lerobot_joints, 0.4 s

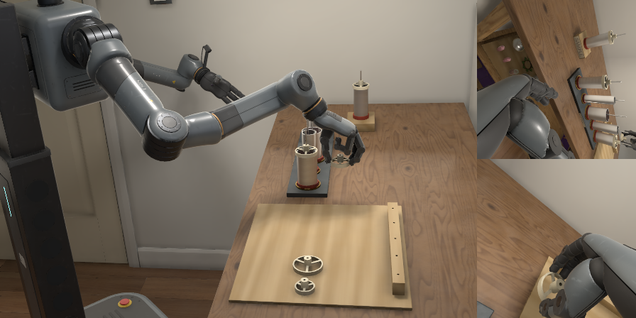R joints -2 55 0 99 25 -72 57, 521 -565 137, 0 0 -100, 69 -73 0, 41, tips 17 15 124, 26 72 125, 6 73 125, -14 42 57. L joints 42 33 -49 38 -43 67 -162, 632 95 137, -33 -94 3, -68 26 68, 96, tips 17 13 122, 29 -106 123, 6 -107 125, -18 -107 121. Torso joints 680. Base. Camera -513 -1656 821, 50 76 -41, 81 -58 -8
{"right_j1.pos": -1.9, "right_j2.pos": 55.2, "right_j3.pos": 0.3, "right_j4.pos": 98.7, "right_j5.pos": 24.8, "right_j6.pos": -71.8, "right_j7.pos": 57.0, "right_grip.pos": 43, "right_thumb_x.pos": 16.6, "right_thumb_y.pos": 14.7, "right_thumb_z.pos": 123.7, "right_index_x.pos": 25.8, "right_index_y.pos": 71.7, "right_index_z.pos": 125.4, "right_middle_x.pos": 5.6, "right_middle_y.pos": 73.1, "right_middle_z.pos": 124.6, "right_ring_x.pos": -13.5, "right_ring_y.pos": 42.4, "right_ring_z.pos": 56.5, "left_j1.pos": 42.2, "left_j2.pos": 33.5, "left_j3.pos": -49.0, "left_j4.pos": 38.3, "left_j5.pos": -42.7, "left_j6.pos": 66.9, "left_j7.pos": -161.5, "left_grip.pos": 100, "left_thumb_x.pos": 16.9, "left_thumb_y.pos": 12.6, "left_thumb_z.pos": 122.0, "left_index_x.pos": 29.1, "left_index_y.pos": -106.0, "left_index_z.pos": 123.5, "left_middle_x.pos": 5.6, "left_middle_y.pos": -106.9, "left_middle_z.pos": 124.6, "left_ring_x.pos": -18.0, "left_ring_y.pos": -107.0, "left_ring_z.pos": 121.0, "t1.pos": 680.5, "forward.pos": 0.0, "left.pos": 0.0, "turn_left.pos": 0.0}

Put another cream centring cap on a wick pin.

{"right_j1.pos": 11.0, "right_j2.pos": 53.9, "right_j3.pos": -8.0, "right_j4.pos": 100.3, "right_j5.pos": 23.1, "right_j6.pos": -82.6, "right_j7.pos": 62.3, "right_grip.pos": 28, "right_thumb_x.pos": 17.6, "right_thumb_y.pos": 25.9, "right_thumb_z.pos": 122.6, "right_index_x.pos": 24.8, "right_index_y.pos": 64.8, "right_index_z.pos": 124.2, "right_middle_x.pos": 5.6, "right_middle_y.pos": 69.0, "right_middle_z.pos": 123.6, "right_ring_x.pos": -13.3, "right_ring_y.pos": 41.7, "right_ring_z.pos": 57.1, "left_j1.pos": 42.1, "left_j2.pos": 33.7, "left_j3.pos": -48.9, "left_j4.pos": 38.8, "left_j5.pos": -42.8, "left_j6.pos": 66.8, "left_j7.pos": -161.3, "left_grip.pos": 100, "left_thumb_x.pos": 16.8, "left_thumb_y.pos": 12.6, "left_thumb_z.pos": 122.0, "left_index_x.pos": 29.1, "left_index_y.pos": -106.0, "left_index_z.pos": 123.5, "left_middle_x.pos": 5.6, "left_middle_y.pos": -106.9, "left_middle_z.pos": 124.6, "left_ring_x.pos": -18.0, "left_ring_y.pos": -107.0, "left_ring_z.pos": 121.0, "t1.pos": 678.8, "forward.pos": 0.0, "left.pos": -0.1, "turn_left.pos": 0.0}
